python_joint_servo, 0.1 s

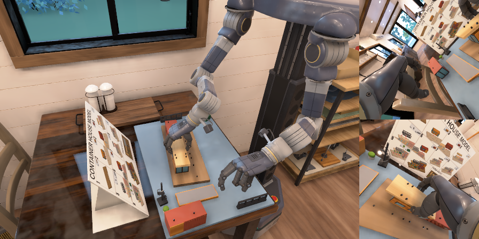R joints -5 40 -54 72 -5 -89 75, 536 6 107, -1 -1 -100, 92 -38 0, 51, tips 16 13 124, 23 79 125, 6 79 125, -10 43 56, -22 42 51. L joints 72 11 -51 105 39 -58 -48, 521 297 177, 43 9 -90, -84 39 -37, 68, tips 16 -5 125, 24 -88 126, 6 -88 126, -10 -40 66, -22 -39 59. Torso joints 638. Base. Camera 919 585 787, -44 -66 -61, -84 55 1
right.servo_j([-0.084, 0.704, -0.935, 1.256, -0.081, -1.559, 1.317])
right.gripper.move(0.051)
right.move_thumb(0.016, 0.013, 0.124)
right.move_index(0.023, 0.079, 0.125)
right.move_middle(0.006, 0.079, 0.125)
right.move_ring(-0.010, 0.043, 0.056)
right.move_little(-0.022, 0.042, 0.051)
left.servo_j([1.250, 0.187, -0.892, 1.826, 0.672, -1.010, -0.839])
left.gripper.move(0.068)
left.move_thumb(0.016, -0.005, 0.125)
left.move_index(0.024, -0.088, 0.126)
left.move_middle(0.006, -0.088, 0.126)
left.move_ring(-0.010, -0.040, 0.066)
left.move_little(-0.022, -0.039, 0.059)
torso.move(0.638)
base.move(0.000, 0.000, 0.000)

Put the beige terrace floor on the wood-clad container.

right.servo_j([-0.087, 0.706, -0.933, 1.258, -0.078, -1.569, 1.315])
right.gripper.move(0.036)
right.move_thumb(0.018, 0.037, 0.120)
right.move_index(0.022, 0.068, 0.124)
right.move_middle(0.006, 0.069, 0.123)
right.move_ring(-0.011, 0.042, 0.056)
right.move_little(-0.021, 0.041, 0.052)
left.servo_j([1.249, 0.188, -0.892, 1.826, 0.672, -1.010, -0.838])
left.move_thumb(0.016, -0.004, 0.124)
left.move_index(0.024, -0.089, 0.126)
left.move_middle(0.006, -0.089, 0.126)
